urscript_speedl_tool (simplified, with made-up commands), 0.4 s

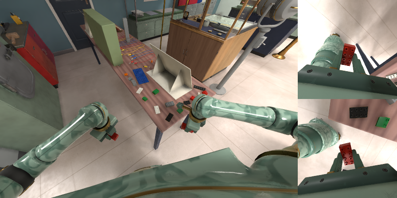R 213 520 213, 0 100 0, 43 0 90, 30. L -194 521 173, 0 100 -1, 48 1 88, 30. Base. Camera 614, 0 79 62, 100 0 0

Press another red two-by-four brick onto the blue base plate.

right: speedl(in_tool([0.000, 0.000, 0.000, 0.00, 0.00, 0.00]), a=5)
right: rq_move(208)
left: speedl(in_tool([0.000, 0.000, 0.000, 0.00, 0.00, 0.00]), a=5)
left: rq_move(255)
set_base([0.034, 0.096, -0.108])
